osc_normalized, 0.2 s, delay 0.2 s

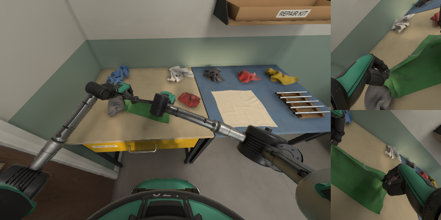R 503 9 845, 17 -3 -98, 96 -20 17, 0, tips 16 47 121, 21 59 126, 4 56 124, -13 51 121, -27 53 109. L 563 203 842, 16 -5 -99, -95 24 -17, 0, tips 16 -47 121, 21 -60 126, 4 -52 124, -12 -50 122, -28 -52 109. Base. Head 0 46. Camera 128 0 1300, 61 0 -79, 0 -100 0

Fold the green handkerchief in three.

[0.066, -0.014, 0.086, -0.014, -0.033, 0.035, 1.00, 0.000, 0.000, 0.000, 0.000, 0.000, 0.000, 0.000, 0.000, 0.000, 0.000, 0.000, 0.000, 0.000, 0.000, 0.000, 0.027, 0.000, 0.094, -0.014, -0.027, 0.042, 1.00, 0.000, 0.000, 0.000, 0.000, 0.000, 0.000, 0.000, 0.000, 0.000, 0.000, 0.000, 0.000, 0.000, 0.000, 0.000, 0.000, 0.000, 0.000, 0.000, 0.000]
